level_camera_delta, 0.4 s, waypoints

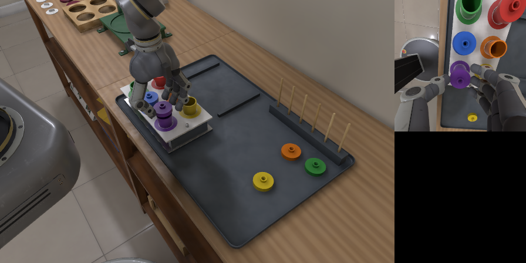R -125 563 632, 2 100 1, 77 -2 63, 44, tips 0 -35 175, 30 30 178, 0 33 179, -30 31 178. Camera 690, -4 73 68, 100 6 0

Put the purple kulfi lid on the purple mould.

R501509500500500500485t500503499i500500500m500497499r500501500
